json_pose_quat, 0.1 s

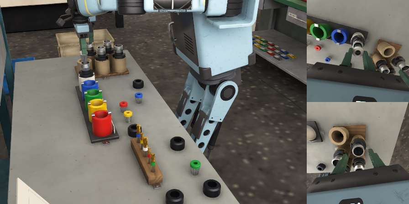R 426 -343 169, 1 0 -100, 18 -98 0, 63. L 486 -94 198, 0 0 -100, 1 -100 0, 31. Base. Camera 652 1359 727, -27 -83 -48, -95 31 0
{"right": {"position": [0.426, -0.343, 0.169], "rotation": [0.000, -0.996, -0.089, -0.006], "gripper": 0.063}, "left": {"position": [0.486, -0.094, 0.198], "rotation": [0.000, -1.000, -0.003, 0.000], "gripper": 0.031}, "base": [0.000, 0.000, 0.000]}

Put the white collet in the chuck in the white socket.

{"right": {"position": [0.426, -0.343, 0.166]}, "left": {"position": [0.485, -0.094, 0.196], "gripper": 0.022}}
